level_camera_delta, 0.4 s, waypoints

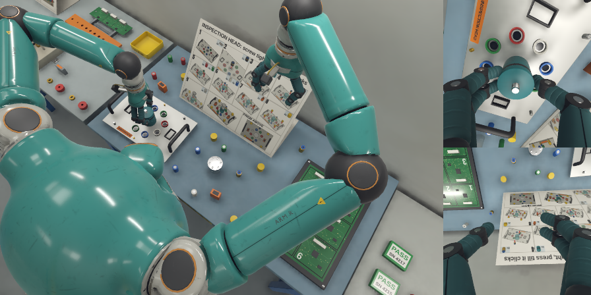R 148 577 431, 0 100 0, -81 0 59, 66, tips 0 -42 146, 12 41 147, -12 41 146. L -239 827 522, 0 100 -1, 24 1 97, 39, tips 0 28 145, 12 -28 146, -12 -28 146. Base. Camera 897, 2 90 43, 100 -2 0

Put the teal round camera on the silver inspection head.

R500499500500500500499t500500500i500500500m500500500 L502503498501610500485t500472489i500522493m500523493 B500500500
